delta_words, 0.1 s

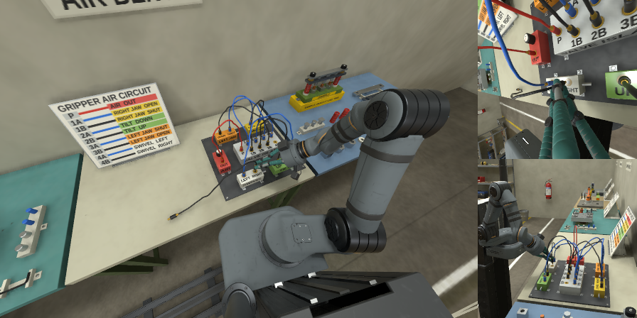R 88 605 387, -71 69 12, 47 35 81, 12. Base. Head -13 55. Camera 715, 0 82 57, 100 0 0

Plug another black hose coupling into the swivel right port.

R down 1 away 1 tipnear 1 close 12 B500500500
